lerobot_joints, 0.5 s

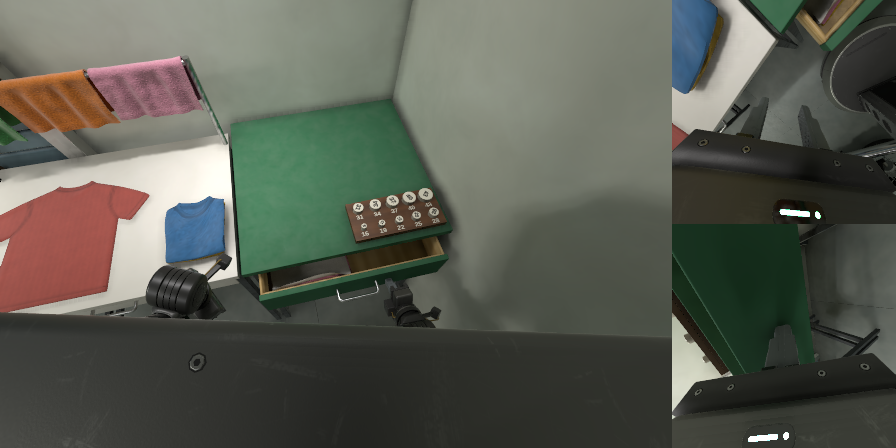R joints -21 2 -15 81 2 -4 87, 375 -151 712, 80 21 -56, -54 -14 -83, 0. L joints -25 14 -7 132 2 -99 -36, 269 306 872, 15 13 -98, -71 -67 -20, 43. Torso joints 886. Base. Camera 113 2 1563, 48 2 -88, 4 -100 0
{"right_j1.pos": -20.7, "right_j2.pos": 2.4, "right_j3.pos": -15.0, "right_j4.pos": 81.3, "right_j5.pos": 1.9, "right_j6.pos": -4.4, "right_j7.pos": 87.5, "right_grip.pos": 0, "left_j1.pos": -25.2, "left_j2.pos": 14.2, "left_j3.pos": -6.9, "left_j4.pos": 132.3, "left_j5.pos": 2.4, "left_j6.pos": -98.7, "left_j7.pos": -36.0, "left_grip.pos": 39, "t1.pos": 885.7, "forward.pos": 0.0, "left.pos": 0.0, "turn_left.pos": 0.0}

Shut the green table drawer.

{"right_j1.pos": -11.6, "right_j2.pos": 0.6, "right_j3.pos": -16.0, "right_j4.pos": 73.0, "right_j5.pos": 2.1, "right_j6.pos": -2.7, "right_j7.pos": 88.2, "right_grip.pos": 0, "left_j1.pos": -25.1, "left_j2.pos": 14.2, "left_j3.pos": -6.9, "left_j4.pos": 132.2, "left_j5.pos": 2.4, "left_j6.pos": -98.8, "left_j7.pos": -36.1, "left_grip.pos": 39, "t1.pos": 885.7, "forward.pos": -0.1, "left.pos": 0.0, "turn_left.pos": 0.0}
